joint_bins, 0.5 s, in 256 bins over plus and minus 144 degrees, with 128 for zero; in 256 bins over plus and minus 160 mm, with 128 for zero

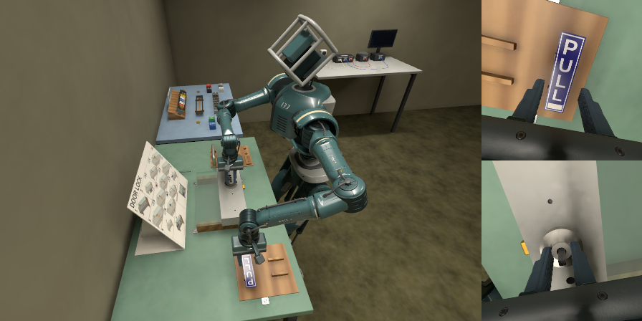R joints 77 -4 -90 87 -103 90 1, 366 117 112, 1 1 -100, 100 0 1, 25. L joints 90 91 -111 100 86 -69 -79, 345 506 68, 0 -1 -100, 100 1 0, 47. Torso joints 435. Base. Camera 430 1019 887, -10 -80 -59, -99 13 -1

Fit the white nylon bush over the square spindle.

128 128 128 128 128 128 128 83 128 128 128 128 128 128 128 110 128 128 128 128
